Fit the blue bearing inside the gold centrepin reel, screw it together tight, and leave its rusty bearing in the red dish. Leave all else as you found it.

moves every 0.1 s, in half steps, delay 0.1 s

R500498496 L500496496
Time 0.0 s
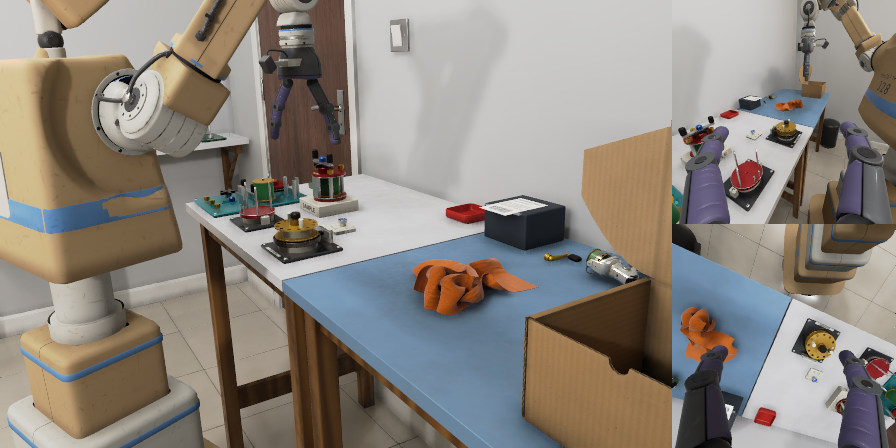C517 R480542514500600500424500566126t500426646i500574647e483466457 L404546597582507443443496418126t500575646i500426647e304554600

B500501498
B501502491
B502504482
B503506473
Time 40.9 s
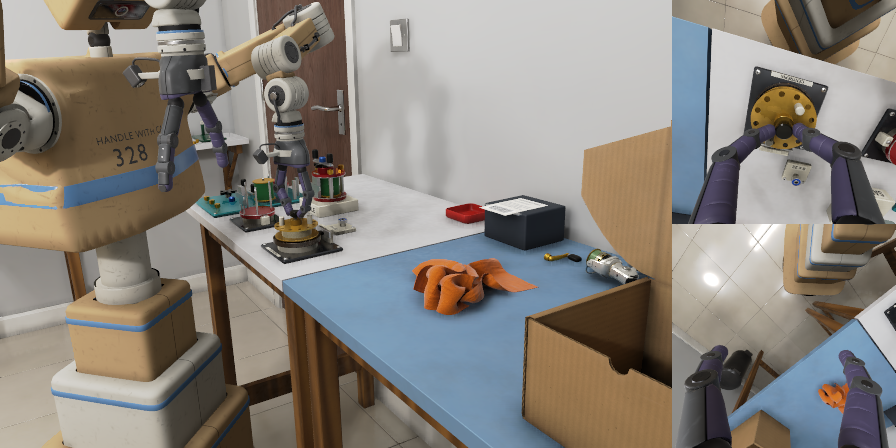C517 R448542447500600500530500595126t500426646i500574647e397466423 L471585548500600500430500572019t500518646i500483646e481496596

L498488502500560498500i500498500
L498490502500588498500t500501500
L496494502500610500500t500502500i500498500
L498498502500624500500e496494498
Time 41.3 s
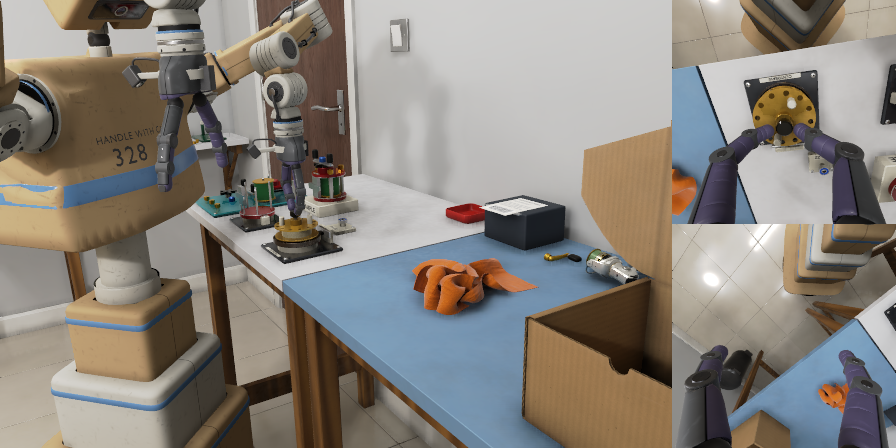C517 R447542447500600500530500595126t500426646i500574647e397466423 L471584548500600500472501596022t500520646i500481646e480493596

L498498502500624500500t500502500
L498498502500622500500i500499500
L498498500500624500500
L498498500500626500500e497492494
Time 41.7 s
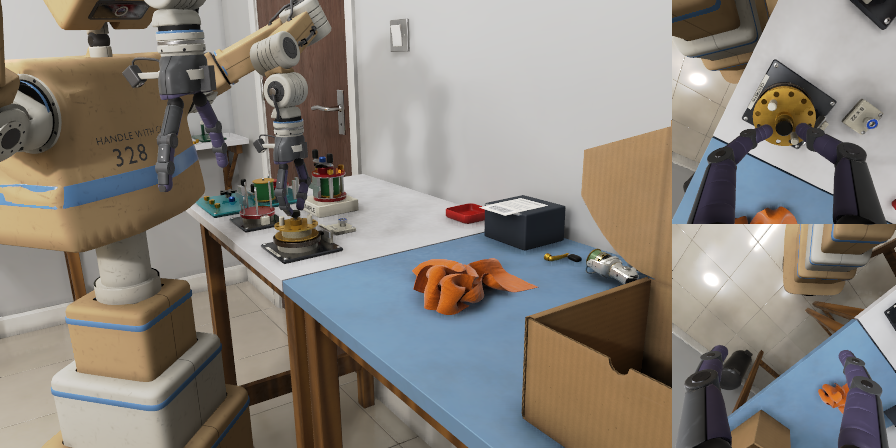C517 R447542447500600500530500595126t500426646i500574647e397466423 L471584548500600499556501583026t500522646i500479646e479492597

L498498502500624498500
L498498502500624498500
L498498502500626500500
L498496500500626500500e494492495
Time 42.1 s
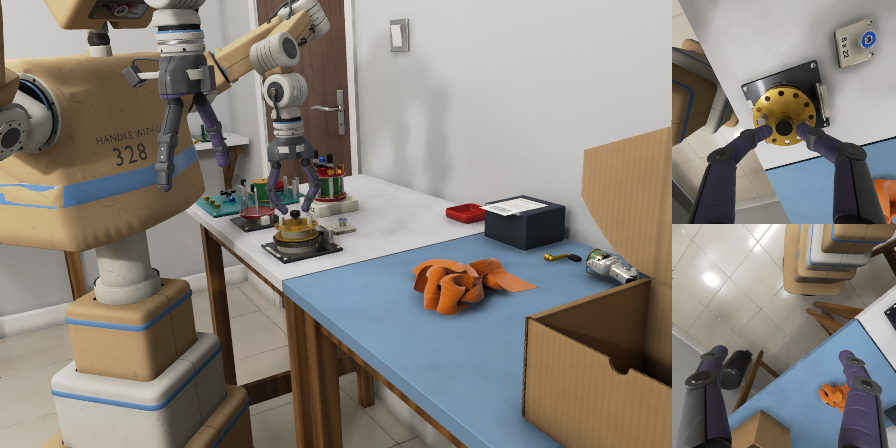C517 R447542447500600500530500595126t500426646i500574647e397466423 L471584548500600500599500510026t500522646i500479646e479491596

L498498500500620500500
L498502502500602498500
L498506502500578500500
L498508502500550500500
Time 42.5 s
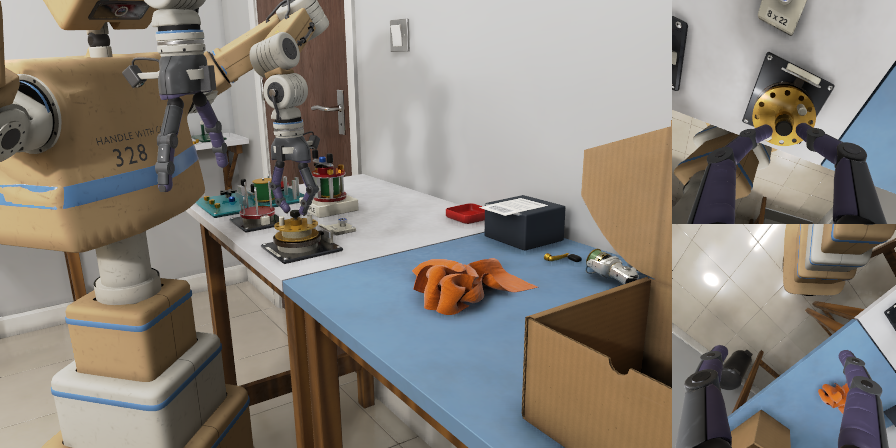C517 R447542447500600500530500595126t500426646i500574647e397466423 L471584548500600500578500437026t500522646i500479646e478490595

L498508502500528500500
hold
hold
hold
